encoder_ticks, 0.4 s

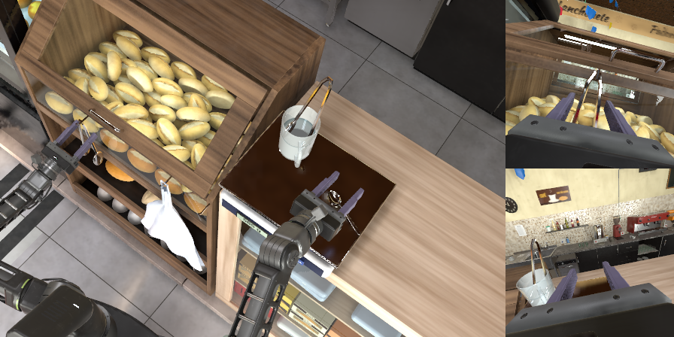R joints -46 -2 -24 79 127 -39 27, 635 -248 669, 97 -7 -24, -6 -100 7, 58. L joints -69 -72 -110 97 67 38 17, 531 595 171, 98 0 18, 0 -100 0, 66. Torso joints 578. Camera -39 -377 1924, 41 23 -88, 60 -80 7
1525,2021,1771,2945,3497,1604,2354,58,1258,1234,800,3150,2812,2484,2243,66,578

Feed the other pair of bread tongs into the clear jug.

1525,2021,1771,2945,3497,1604,2354,58,1251,1231,802,3145,2816,2476,2240,66,578
